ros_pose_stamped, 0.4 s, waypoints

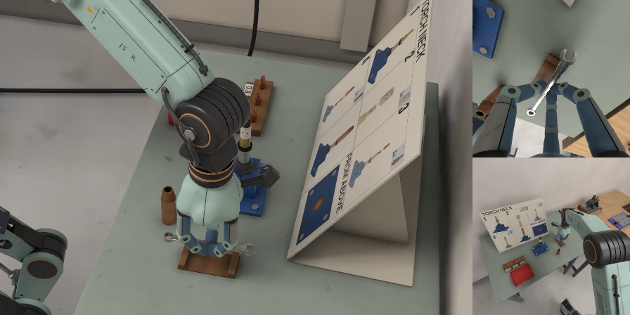R 494 -295 52, -1 0 -100, -14 -99 0, 3, tips 0 -17 147, 5 3 145, -5 3 145. Camera 526 -1018 907, 0 73 -68, 100 3 4
pose: {position: {x: 0.4936, y: -0.2952, z: 0.0519}, orientation: {x: -0.998, y: 0.069, z: 0.003, w: 0.000}}
gripper: {position: 0.0034}
thumb: {thumb_x: 0.0000, thumb_y: -0.0172, thumb_z: 0.1466}
index: {index_x: 0.0049, index_y: 0.0033, index_z: 0.1452}
middle: {middle_x: -0.0048, middle_y: 0.0033, middle_z: 0.1455}

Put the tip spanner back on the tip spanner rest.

pose: {position: {x: 0.4939, y: -0.2958, z: 0.0234}, orientation: {x: -0.996, y: 0.086, z: -0.001, w: -0.002}}
gripper: {position: 0.0203}
thumb: {thumb_x: 0.0000, thumb_y: 0.0072, thumb_z: 0.1328}
index: {index_x: -0.0192, index_y: -0.0116, index_z: 0.1240}
middle: {middle_x: 0.0204, middle_y: -0.0126, middle_z: 0.1234}
